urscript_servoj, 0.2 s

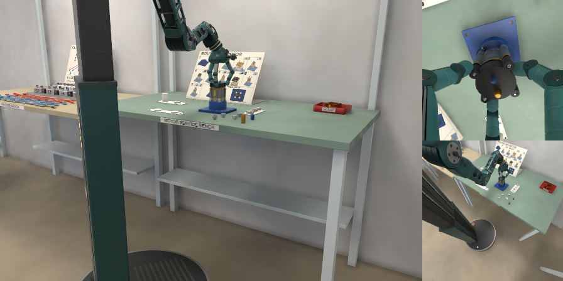R joints -47 29 77 -33 -82 -125, 462 326 984, 1 0 -100, -99 16 -1, 58, tips 0 -39 152, 31 18 152, -32 18 152. Torso joints 826. Base. Camera -227 -1204 1166, 38 89 -26, 92 -39 0
servoj([-0.8274, 0.5036, 1.3367, -0.5807, -1.4225, -2.1868])
rq_move(155)
set_thumb([0.000, -0.039, 0.152])
set_index([0.031, 0.018, 0.152])
set_middle([-0.032, 0.018, 0.152])
set_torso([0.826])
set_base([0.000, 0.000, 0.0000])

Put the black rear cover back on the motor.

servoj([-0.8277, 0.4987, 1.3264, -0.5820, -1.4082, -2.1810])
rq_move(181)
set_thumb([0.000, -0.019, 0.146])
set_index([0.018, 0.004, 0.147])
set_middle([-0.016, 0.000, 0.144])
set_base([0.000, 0.000, 0.0005])
